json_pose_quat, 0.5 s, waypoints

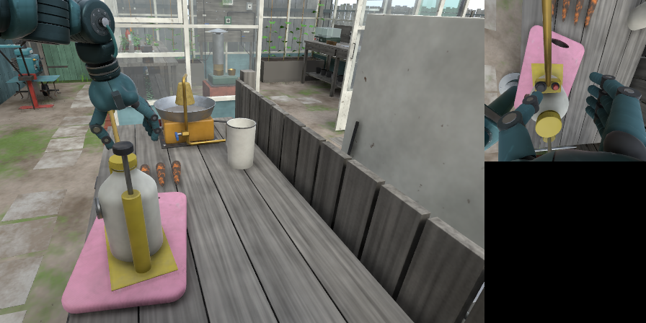R 613 44 288, 26 2 -97, 81 -54 21, 76, tips 0 -48 145, 35 46 147, 12 46 147, -12 45 147, -35 46 147. Camera 151 -477 556, 80 39 -46, 45 -89 3
{"arm": {"position": [0.613, 0.044, 0.288], "rotation": [0.055, 0.870, 0.475, 0.118], "gripper": 0.076, "thumb": [0.000, -0.048, 0.145], "index": [0.035, 0.046, 0.147], "middle": [0.012, 0.046, 0.147], "ring": [-0.012, 0.045, 0.147], "little": [-0.035, 0.046, 0.147]}}

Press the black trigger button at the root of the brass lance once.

{"arm": {"position": [0.618, 0.043, 0.264], "gripper": 0.075, "middle": [0.012, 0.046, 0.146], "ring": [-0.012, 0.046, 0.147]}}
